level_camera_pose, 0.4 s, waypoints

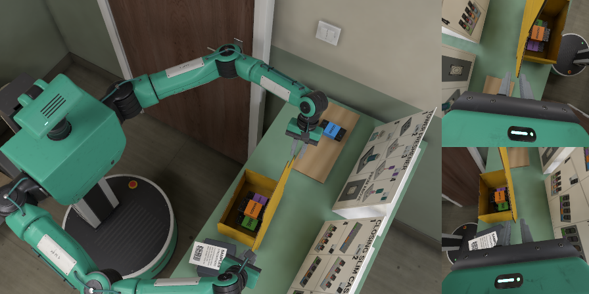R 44 1367 380, 32 70 64, 90 -1 -44, 21. L 219 1351 732, -16 93 -34, -90 0 43, 20. Base. Camera 1567, -3 87 49, 100 3 0
R511842345532570564590499456021 L555838433484593466410500543020 B500500500

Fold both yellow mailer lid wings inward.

R514850352532570564590499456021 L553846431484592466410500543020
